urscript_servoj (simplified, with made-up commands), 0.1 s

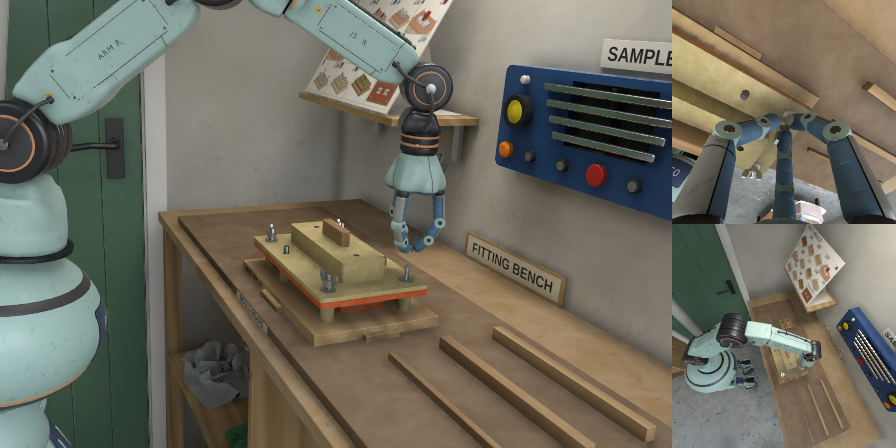R joints 21 36 78 3 60 66, 537 -209 144, 0 1 -100, 2 -100 -1, 11, tips 0 -15 147, 12 7 146, -11 7 146. Torso joints 291. Base. Camera -24 -1071 475, 43 86 -29, 90 -43 6
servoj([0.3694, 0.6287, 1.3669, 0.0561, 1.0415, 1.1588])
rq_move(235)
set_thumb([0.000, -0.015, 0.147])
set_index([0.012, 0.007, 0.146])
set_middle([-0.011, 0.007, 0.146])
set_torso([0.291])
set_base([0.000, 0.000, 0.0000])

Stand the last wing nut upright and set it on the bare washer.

servoj([0.4015, 0.6129, 1.3738, 0.0529, 1.0486, 1.1435])
rq_move(254)
set_thumb([0.000, -0.004, 0.142])
set_index([0.004, -0.002, 0.142])
set_middle([-0.004, 0.000, 0.142])
